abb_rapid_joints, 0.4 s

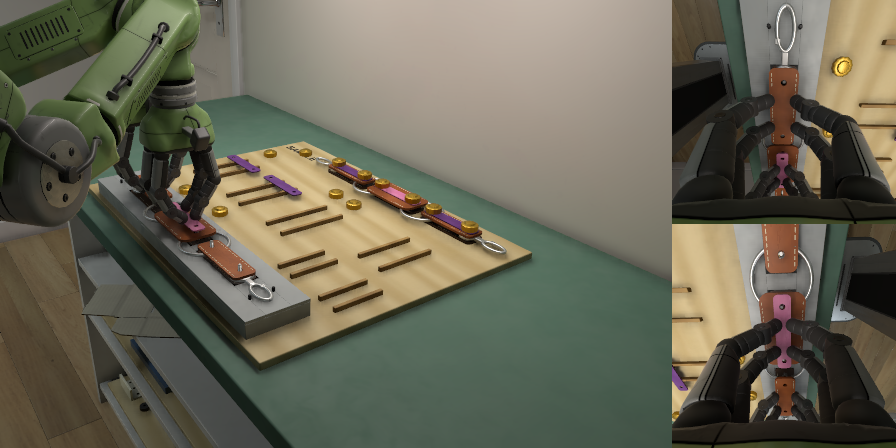R joints -40 -39 67 85 119 149 -21, 312 -5 68, 0 0 -100, -100 0 0, 3, tips 19 -9 147, 18 10 147, -18 10 147, -18 -11 147. L joints -18 -54 71 94 123 144 -40, 314 122 71, 0 0 -100, 100 -1 0, 16, tips 19 14 147, 18 -18 147, -18 -18 147, -18 16 147. Torso joints 710. Base. Camera -7 -791 442, 54 72 -43, 81 -59 2
T_ROB_R: MoveAbsJ [-39.8,-38.8,67.0,84.8,119.1,148.9,-21.0], vmax, fine, tool0;
T_ROB_R: g_MoveTo 3.1;
T_ROB_R: Set_thumb [18.5,-9.0,146.8];
T_ROB_R: Set_index [18.4,10.1,147.0];
T_ROB_R: Set_middle [-18.4,10.2,147.2];
T_ROB_R: Set_ring [-18.4,-11.4,147.2];
T_ROB_L: MoveAbsJ [-18.0,-54.3,71.4,93.8,122.8,144.2,-39.8], vmax, fine, tool0;
T_ROB_L: g_MoveTo 16.0;
T_ROB_L: Set_thumb [18.6,13.5,146.6];
T_ROB_L: Set_index [18.4,-18.4,146.9];
T_ROB_L: Set_middle [-18.4,-18.4,147.0];
T_ROB_L: Set_ring [-18.4,16.3,147.1];
Set_torso [709.9];
Set_base [0.0,0.0,0.0];

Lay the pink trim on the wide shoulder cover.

T_ROB_R: MoveAbsJ [-39.8,-37.9,64.6,85.7,120.5,147.1,-19.6], vmax, fine, tool0;
T_ROB_R: g_MoveTo 0.0;
T_ROB_R: Set_thumb [18.5,-2.2,144.1];
T_ROB_R: Set_index [18.4,-1.0,142.4];
T_ROB_R: Set_middle [-18.4,-0.9,142.5];
T_ROB_R: Set_ring [-18.4,0.3,142.5];
T_ROB_L: MoveAbsJ [-17.9,-53.0,68.5,94.3,124.5,142.0,-38.3], vmax, fine, tool0;
T_ROB_L: g_MoveTo 1.1;
T_ROB_L: Set_thumb [18.6,7.2,144.0];
T_ROB_L: Set_index [18.4,-6.9,143.0];
T_ROB_L: Set_middle [-18.4,-6.8,143.0];
T_ROB_L: Set_ring [-18.4,5.0,143.3];
